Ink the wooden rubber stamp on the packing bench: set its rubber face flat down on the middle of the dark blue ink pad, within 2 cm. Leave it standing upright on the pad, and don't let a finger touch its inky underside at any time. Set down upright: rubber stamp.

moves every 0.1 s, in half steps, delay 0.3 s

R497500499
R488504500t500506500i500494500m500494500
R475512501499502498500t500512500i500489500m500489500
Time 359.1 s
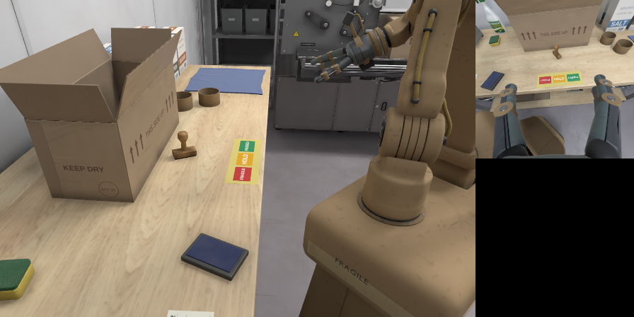C532 R547565451414550510514503599106t500437622i510562623m490562623e579517399

R460518504500502496500i500489500m500489500
R447524505500502496500t500510499i500490499m500490499
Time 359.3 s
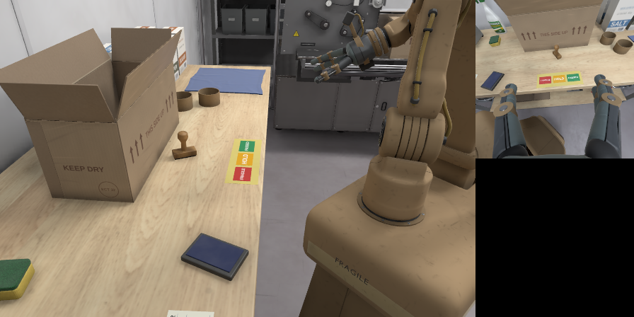C532 R547565451414549510514503599106t500437622i510562623m490562623e579517399

R436528507500504496500t500507499i500490499m500490499
R429530506501506494500t500506500i500489500m500489500
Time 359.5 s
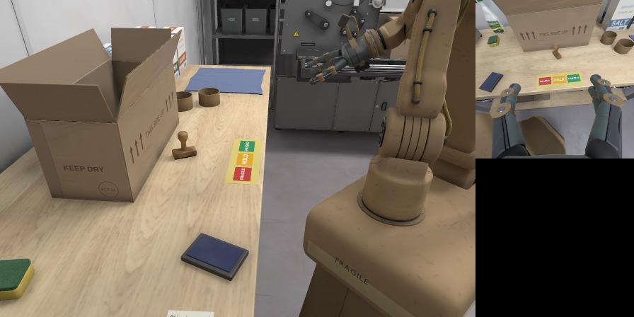C532 R544567451414550511515504599096t500444623i510555624m490555624e578517399

R424530507501506494500t500505500i500488500m500488500
R420530507500506496500t500506500i500494500m500494500
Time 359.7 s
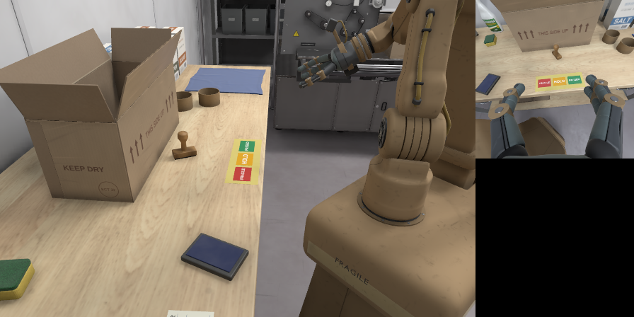C532 R538570452415552511515503599085t500450622i510549623m490549623e576516399

R417532506500506496500t500507500i500495500m500495500
R414534509501506494500t500508500
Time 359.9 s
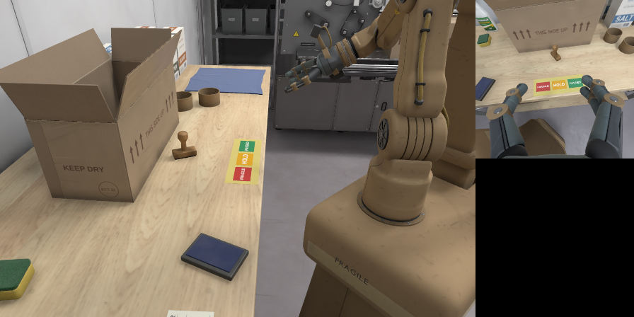C532 R530573453417553513517503598075t500453622i510543623m490543623e574516399

R411536508501506494500t500507500i500491499m500491499
R409538509501506494500t500499500i500499500m500499500
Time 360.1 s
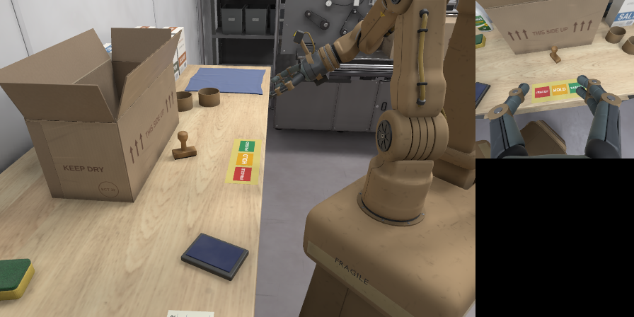C532 R521577454418555514519503598067t500456622i510538623m490538623e571517400

R409540509500506493500t500501500
R409542509499506494500
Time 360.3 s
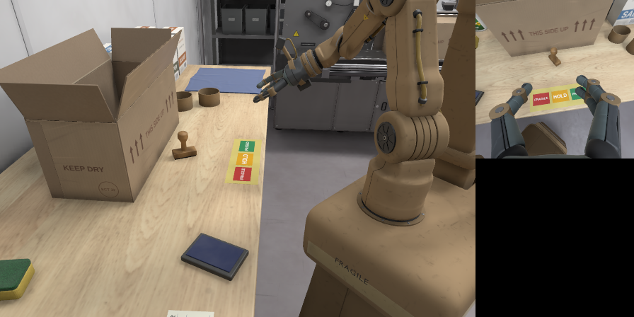C532 R512581455419557516521502598061t500461622i510537623m490537623e568518402

R411546508500506496500t500502500
R414552509501506494500
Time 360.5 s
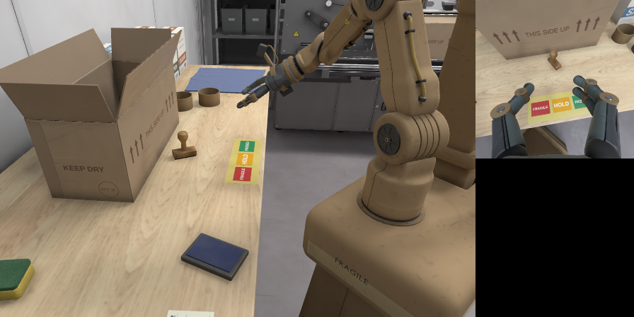C532 R502585456421559518523502597057t500462622i510533623m490533623e563520405

R419554510501506494500
R428552509502506496500
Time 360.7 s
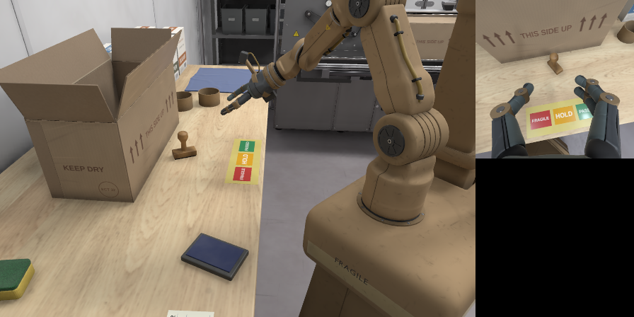C532 R492590457423561519525502597059t500462622i510535623m490535623e557523408

R444544509501504497500
R459534506501504497500
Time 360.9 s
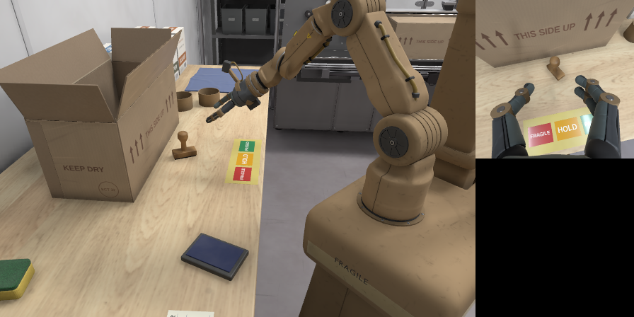C532 R483596458425563520527501596058t500463622i510536623m490536623e551527411

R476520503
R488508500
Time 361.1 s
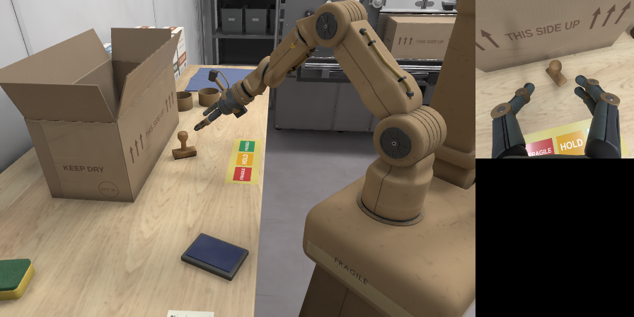C532 R476602459426564522529500596058t500463622i510536623m490536623e545532413

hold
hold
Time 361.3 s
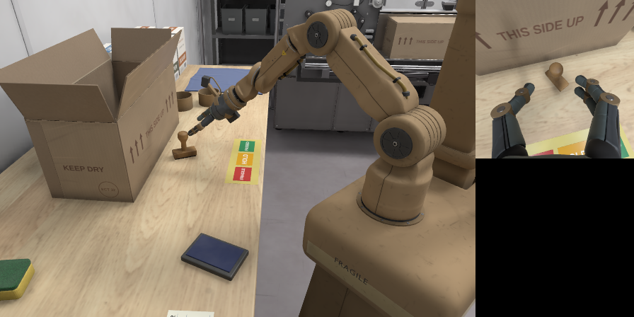C532 R472605460427565523530500595058t500463622i510536623m490536623e542536414

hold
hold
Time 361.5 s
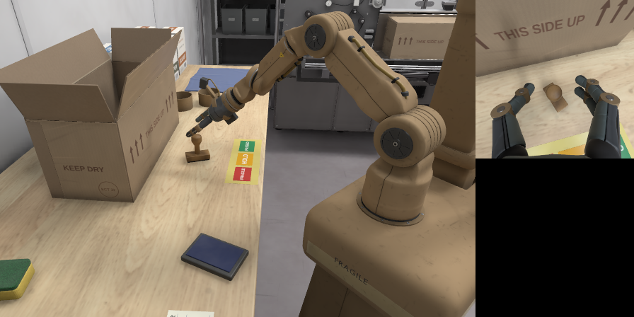C532 R472606460427565523530500595058t500463622i510536623m490536623e541537415

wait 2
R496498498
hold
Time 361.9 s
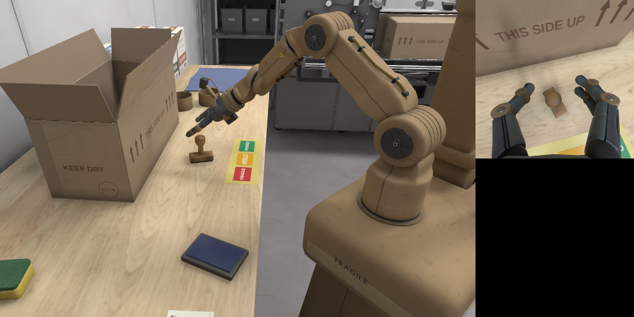C532 R472606460427565523530500595058t500463622i510536623m490536623e541537415

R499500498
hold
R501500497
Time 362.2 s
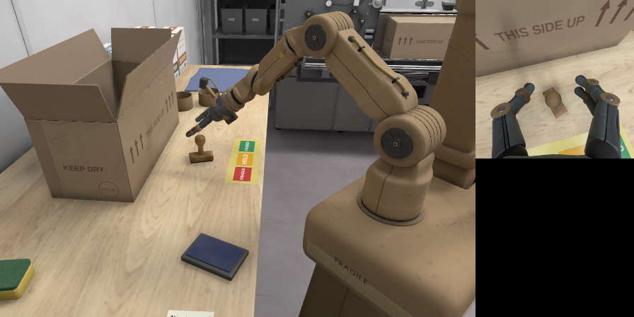C532 R472606460427565523530500595058t500463622i510536623m490536623e541537415

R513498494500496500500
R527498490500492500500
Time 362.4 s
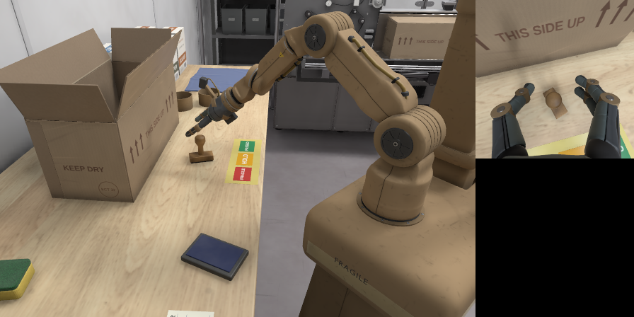C532 R472606460427565523530500595058t500463622i510536623m490536623e541537415

R545496486500488500500
R555496483500486500500
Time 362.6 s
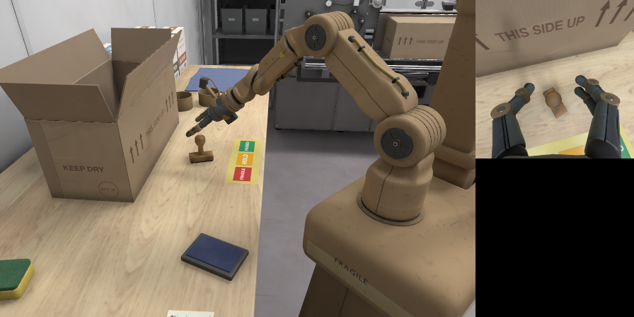C532 R472606460427565523530500595058t500463622i510536623m490536623e541537415

R549502484499484498500
R533508489499486498500
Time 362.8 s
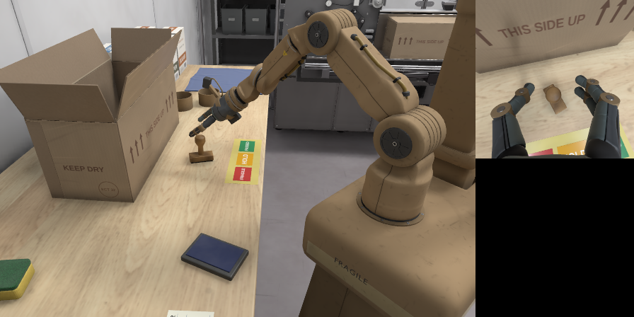C532 R475605459426564521527500596058t500463622i510536623m490536623e543535415

R515506493
hold
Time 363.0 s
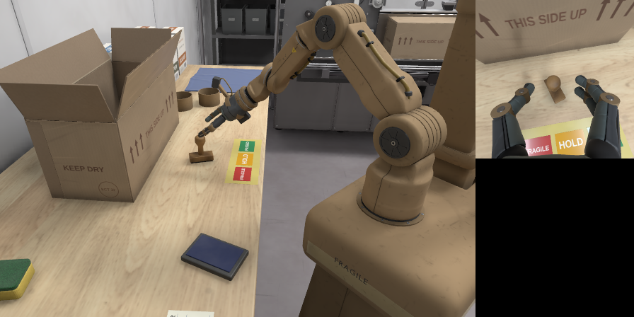C532 R481605457425564517522500597058t500463622i510536623m490536623e546533415

hold
R497502499i500499500m500499500
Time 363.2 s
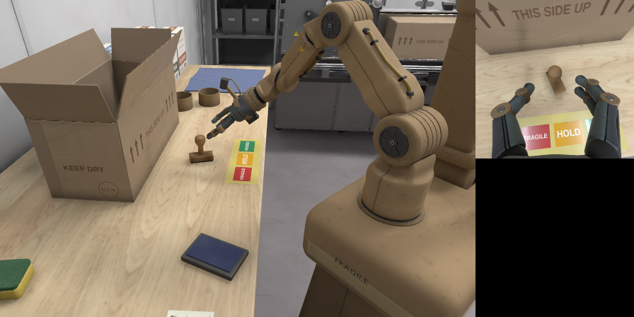C532 R485605456425564513517500599058t500463622i510536623m490536623e548532416

R487512501t500505500i500495500m500495500
R472522503
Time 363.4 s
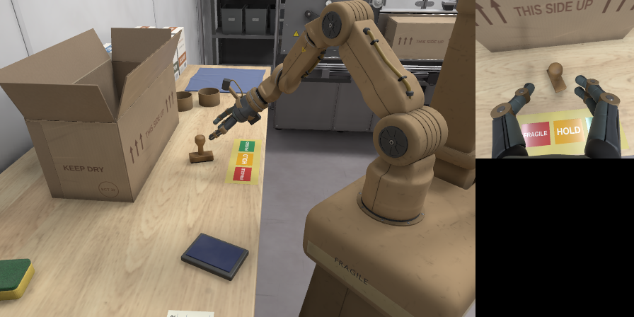C532 R486606456425565512516500599058t500463622i510536623m490536623e549532416

R460530504t500505500i500495500m500495500
R458532505t500505500i500495500m500495500
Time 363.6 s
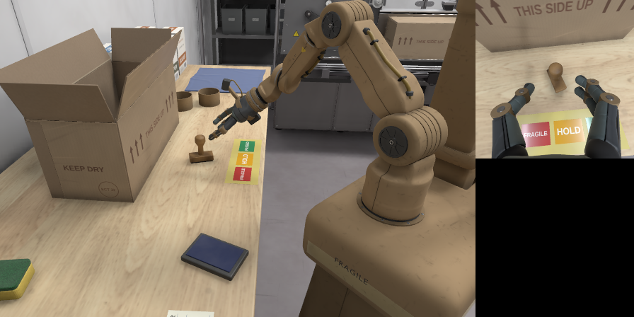C532 R485606456425565512516500599058t500463622i510536623m490536623e549532416

R467526504i500497500m500497500
R478518502t500514497i500489498m500489498
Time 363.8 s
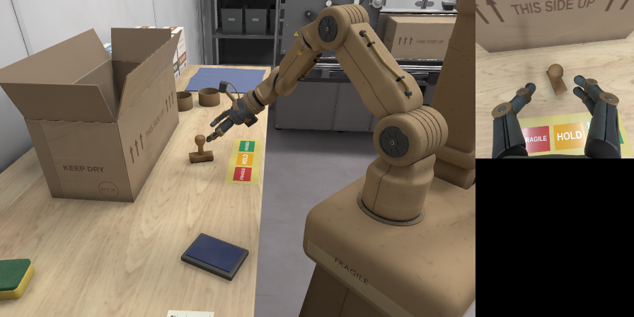C532 R483608456425565512516500599052t500466622i510533623m490533623e547535417

R487510501t500503500i500498500m500498500
Rt500499500
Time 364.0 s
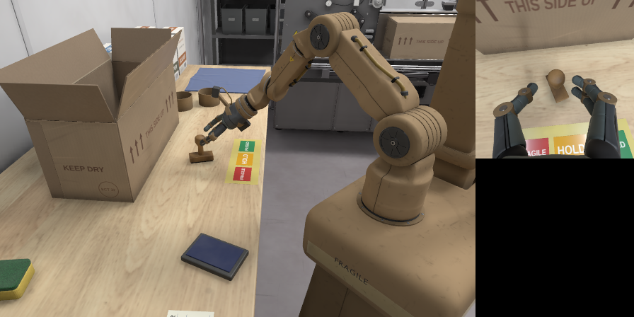C532 R478612457425565512516500599048t500468622i510531623m490531623e543539418

hold
hold
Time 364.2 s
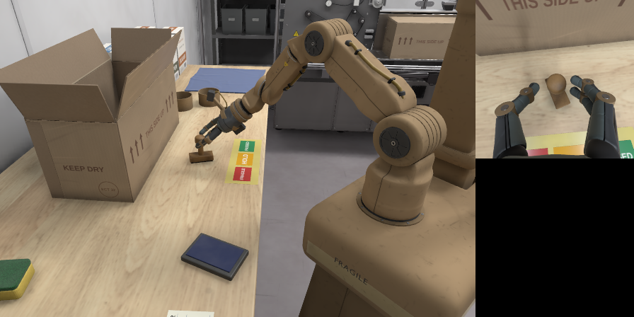C532 R476614457425565512516500599041t500472622i510528623m490528623e542541419

Rt500503500i500497500m500497500
Rt500509500i500491500m500491500
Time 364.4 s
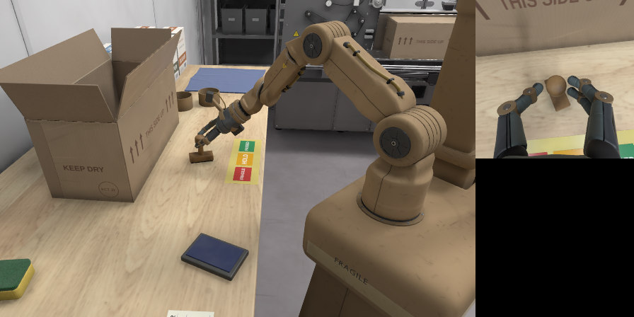C532 R475614458425565512516500599036t500475622i510525623m490525623e541542419

Rt500502500i500499500m500499500
Rt500506499i500495499m500495499
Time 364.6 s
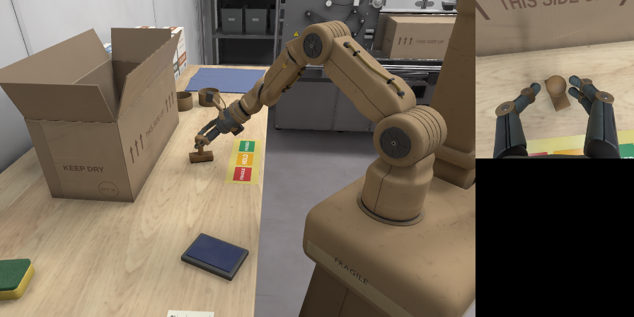C532 R475614458425565512516500599041t500472622i510527623m490527623e541542419

Rt500503500i500497500m500497500
Rt500505500i500495500m500495500
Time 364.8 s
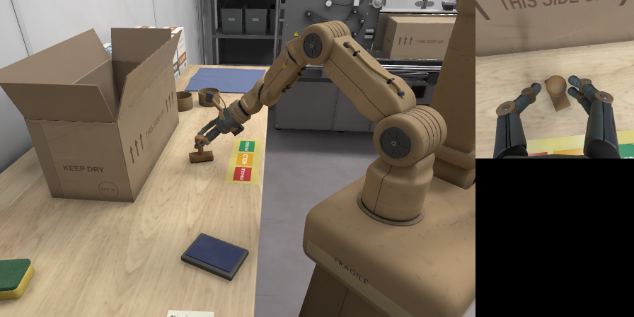C532 R475614458425565512516500599035t500475622i510524623m490524623e541542419

hold
Rt500501500i500499500m500499500
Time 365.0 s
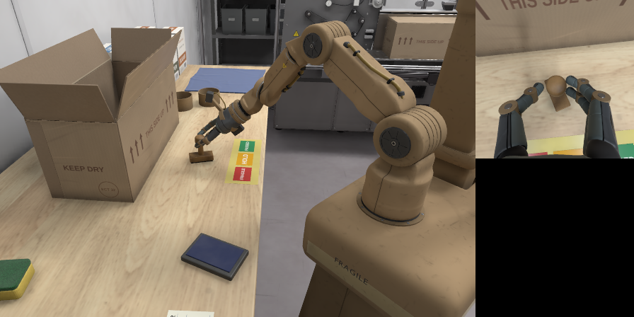C532 R475614458425565512516500599031t500477622i510523623m490523623e541542419

Rt500505498i500496499m500497499
Rt500510497i500492498m500493498
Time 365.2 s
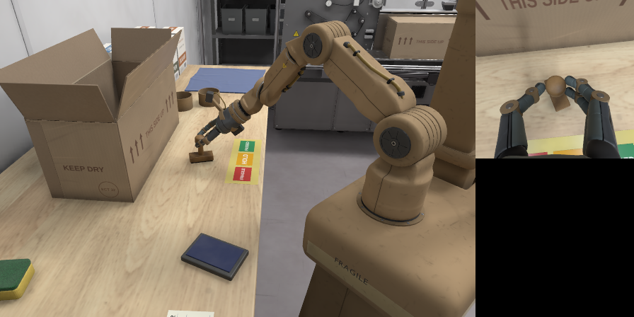C532 R475614458425565512516500599026t500480622i510520623m490520623e541542419

R500498496t500512496i500490497m500491497
R501484490500496500500
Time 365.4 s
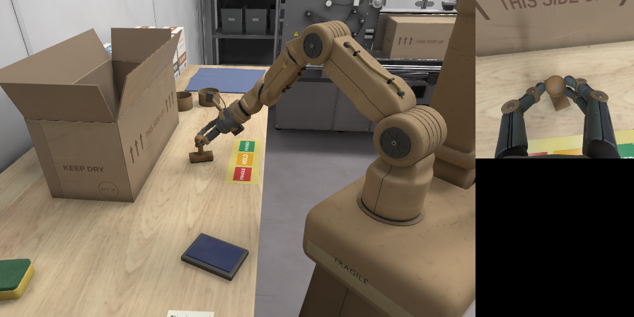C532 R475614458425565512516500599025t500480622i510520623m490519623e541542419

R502468477500492500500t500513496i500489497m500490497
R507464454500486500500t500513495i500488496m500490497
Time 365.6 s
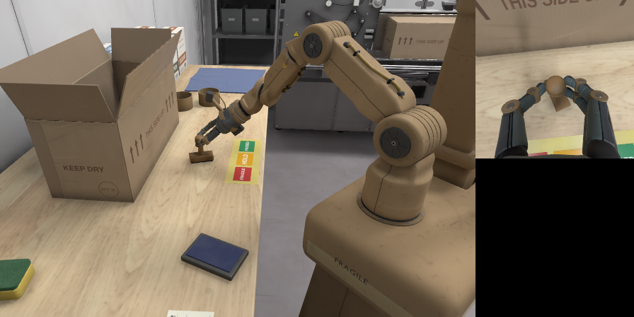C532 R475614458425565512516500599022t500482622i510519623m490518623e541542419

R509466431500480500500t500514495m500489497
R513474414500474500500
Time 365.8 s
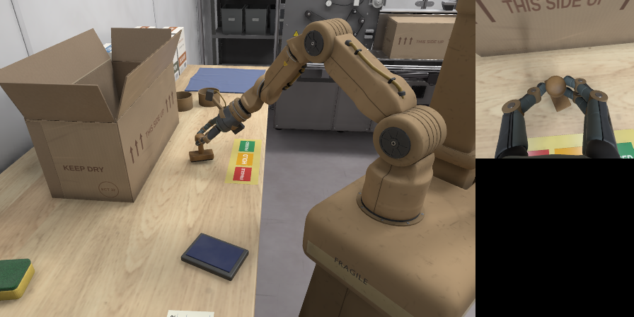C532 R475612456425565511514500599022t500482622i510519623m490518623e542541418

R515480406500470500500
R515486402499470498500
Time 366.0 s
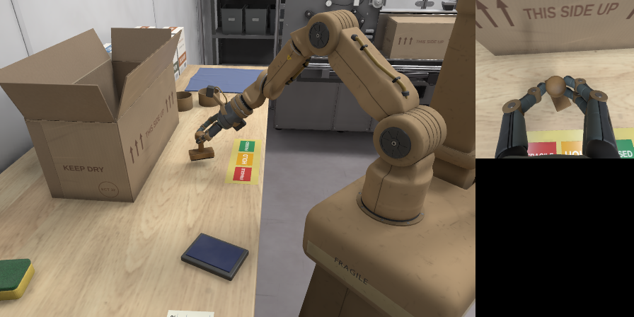C532 R476608450424565507509500600021t500482622i510518623m490517623e543537416

R514490400497468499500
R514494400498468501500
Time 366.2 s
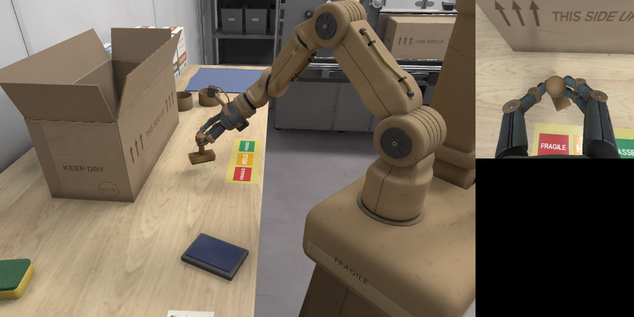C532 R478605441424565499499499600021t500482622i510518623m490517623e545532412

R515496399500468500500
R515496399499468498500
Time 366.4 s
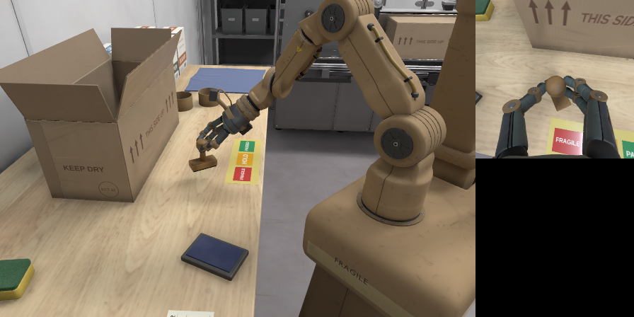C532 R480604430424565491488499599021t500482622i510518623m490517623e546528409

R514498400497468499500
R514500400497468499500
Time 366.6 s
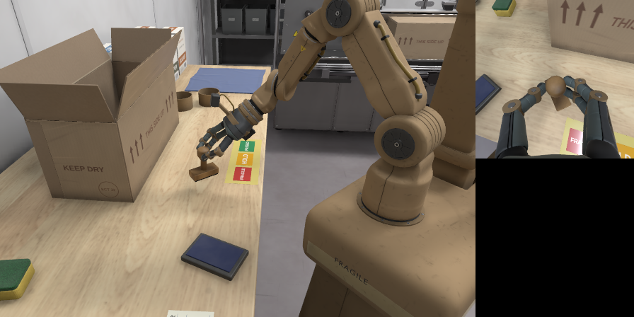C532 R482603419426565483477499597021t500482622i510518623m490517623e547526405

R514500400497468499500
R514502400498468501500
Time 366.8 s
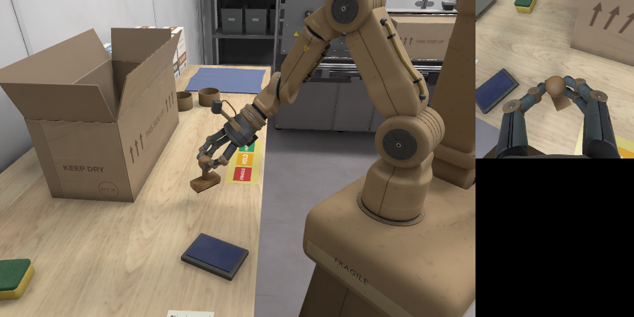C532 R483602408428565475466499594021t500482622i510518623m490517623e547523402

R515504402500468500500
R513506407499470498500
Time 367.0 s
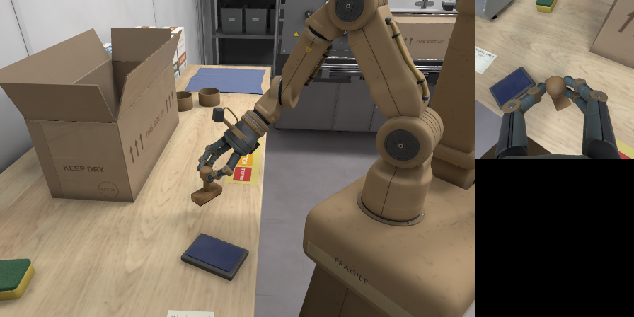C532 R485602397432565466455500590021t500482622i510518623m490517623e547522399

R511508415497472499500
R508510434497480499500
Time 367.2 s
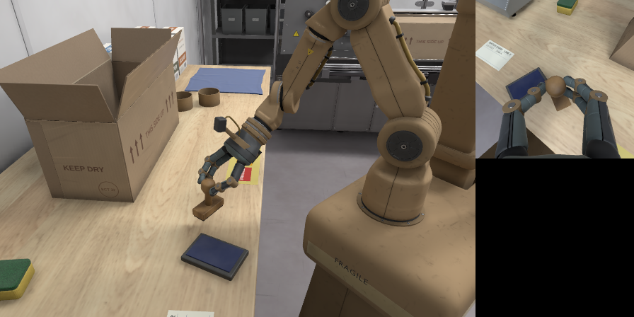C532 R487603386436565459446499584021t500482622i510518623m490517623e547521395

R506510456498486501500
R502508477
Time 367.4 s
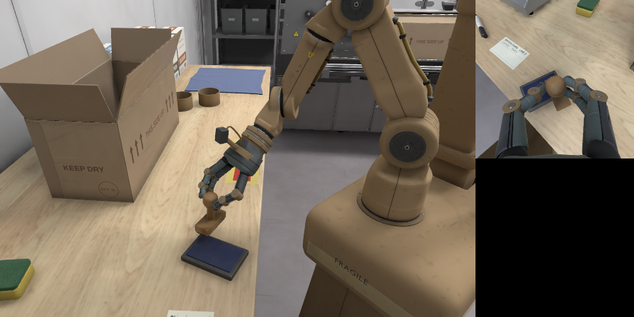C532 R489603376441565452437500578021t500482622i510518623m490517623e546520392

R500504493499496498500
hold
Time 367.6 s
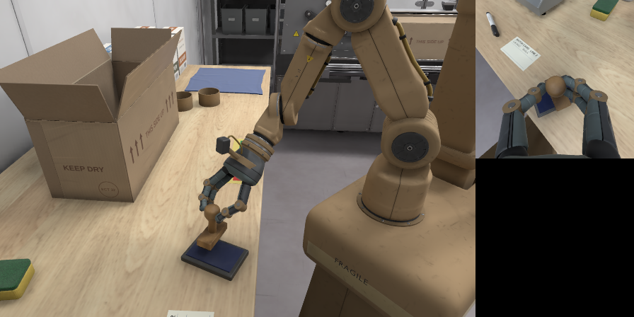C532 R490604370444565449432500574021t500482622i510518623m490517623e545520390

hold
R497510502497500499500
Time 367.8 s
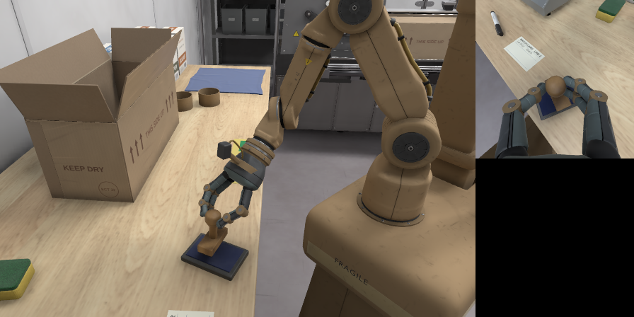C532 R490605368445565447431500572021t500482622i510518623m490517623e544521390

R495520503494500499500
R495520503493500497500
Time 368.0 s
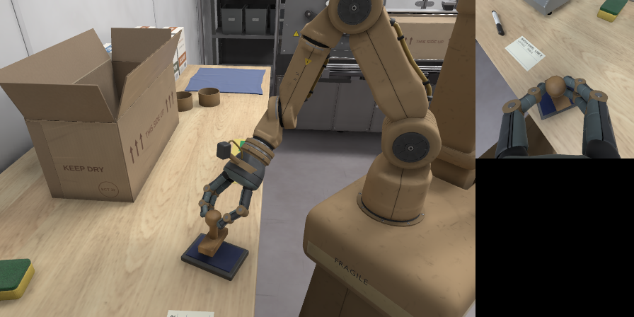C532 R490605368446565447430500572021t500482622i510518623m490517623e544521390

R497516502
R498512501
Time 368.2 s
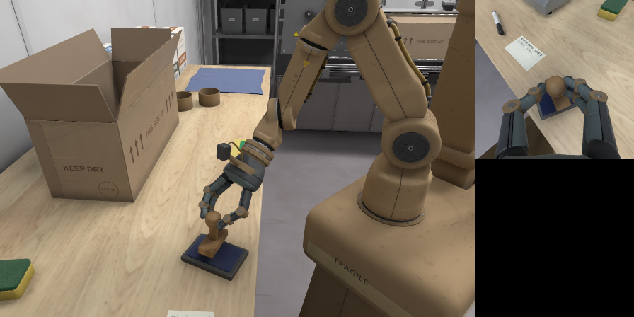C532 R490606368446564446430502571021t500482622i510518623m490517623e543522390

R500508500
R499504498
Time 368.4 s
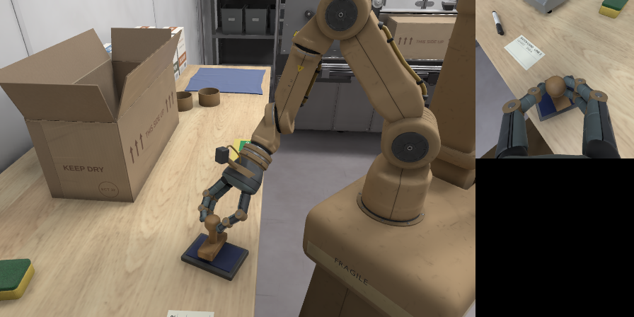C532 R490608369447564444430504571021t500482622i510518623m490517623e541524392

R497502499
R497502499499500498500
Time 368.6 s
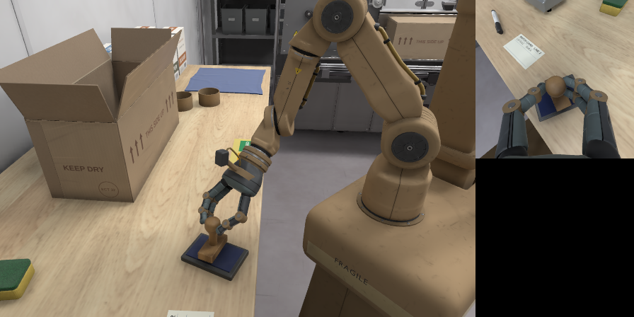C532 R490610369447564444430504571021t500482622i510518623m490517623e539525392

hold
hold
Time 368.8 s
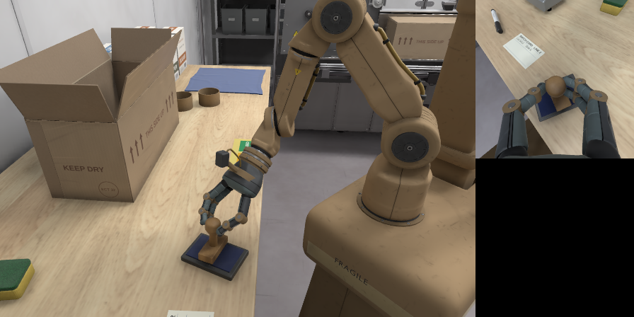C532 R490610369447564444430504571021t500482622i510518623m490517623e539525392

Rt500510496i500491497m500492497
Rt500504499i500497499m500497499
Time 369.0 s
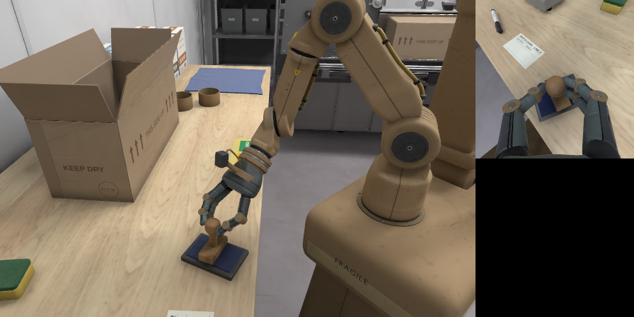C532 R490610369447564444430505571021t500482622i510518623m490517623e539525392

Rt500499500i500501500m500501500
Rt500499500m500501500
Rt500498500i500502500m500502500
Rt500498500i500502500m500502500
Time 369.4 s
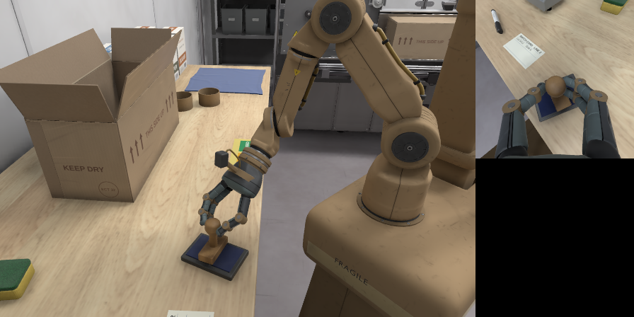C532 R490610369447564444430505571022t500482622i510518623m490517623e539525392

Rt500494500i500506500m500506500
Rt500491500i500508500m500509500
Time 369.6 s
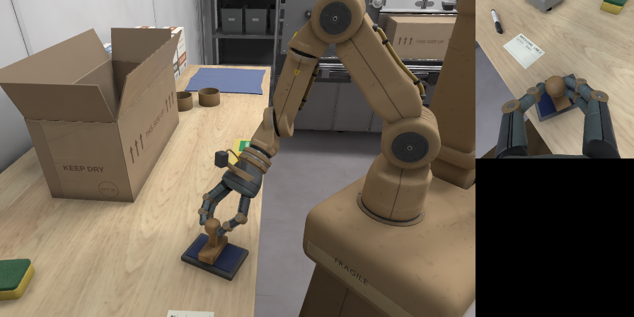C532 R490610369447564444430505571024t500480622i510520623m490519623e539525392

hold
hold
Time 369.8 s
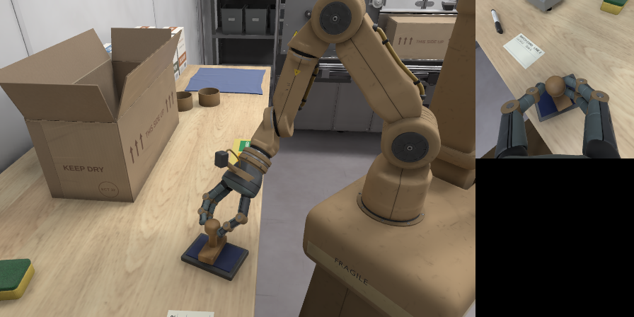C532 R490610369447564444430505571026t500480622i510520623m490520623e539525392

hold
hold
